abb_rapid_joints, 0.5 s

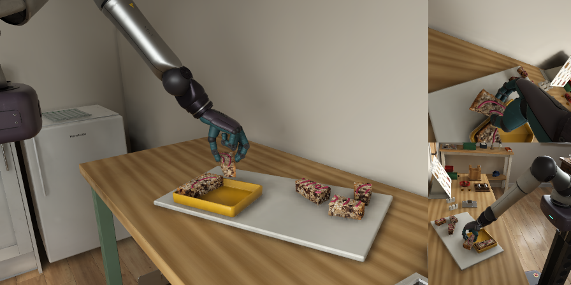R joints -34 64 -34 102 0 -3 58, 583 -3 92, 0 1 -100, 81 -58 0, 35, tips 14 21 124, 23 71 125, 6 71 125, -10 43 56, -22 42 51. Torso joints 877. Camera 72 -752 386, 51 82 -27, 84 -55 -6
MoveAbsJ [-33.9,64.1,-34.5,101.6,0.5,-2.8,58.5], vmax, fine, tool0;
g_MoveTo 35.1;
Set_thumb [14.3,21.1,124.4];
Set_index [23.2,71.1,125.0];
Set_middle [6.2,71.2,125.1];
Set_ring [-10.1,43.2,55.8];
Set_little [-22.1,41.7,50.7];
Set_torso [876.6];

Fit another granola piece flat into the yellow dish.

MoveAbsJ [-42.8,71.4,-45.6,96.7,14.8,23.7,81.7], vmax, fine, tool0;
g_MoveTo 20.2;
Set_thumb [15.0,29.8,122.8];
Set_index [23.2,67.6,124.3];
Set_middle [5.7,66.8,123.5];
Set_ring [-10.4,42.6,56.1];
Set_little [-21.8,41.7,50.6];
Set_torso [875.5];
